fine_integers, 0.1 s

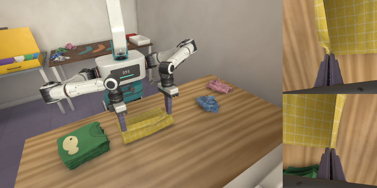R 480 -149 896, 18 0 -98, 98 0 18, 2. L 483 125 895, 19 0 -98, -98 1 -19, 2. Base. Camera 960 -233 1450, -75 31 -59, 42 91 -6
48019,-14877,89595,21285,21183,1968,213,48253,12516,89455,-21173,21285,-2003,215,0,0,0

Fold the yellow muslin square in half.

44539,-14853,89068,21125,21025,2272,0,44917,12585,88997,-21022,21133,-2337,0,-10,18,0
